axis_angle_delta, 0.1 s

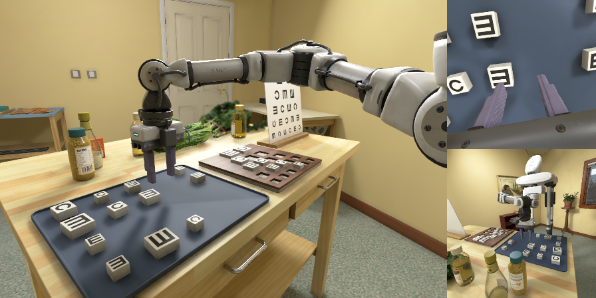R 747 125 63, -1 0 -100, 4 -100 0, 45. Base. Camera 283 430 288, 63 -72 -29, -75 -66 1

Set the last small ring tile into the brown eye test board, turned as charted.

position: 0.3 6.6 -0.3; rotation: 0.39 -0.59 0.71 0.7
